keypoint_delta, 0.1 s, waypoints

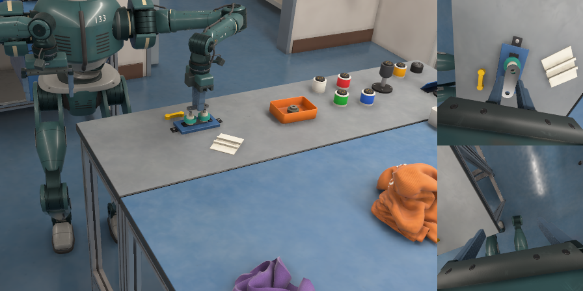R -439 791 1460, 0 100 0, -95 0 -30, 110. L -7 873 1602, 0 100 0, 47 0 -88, 26. Base. Camera 954, 4 54 84, 100 -7 0

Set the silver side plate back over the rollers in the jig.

R500500500 L500502502488500521512500475 B500500500
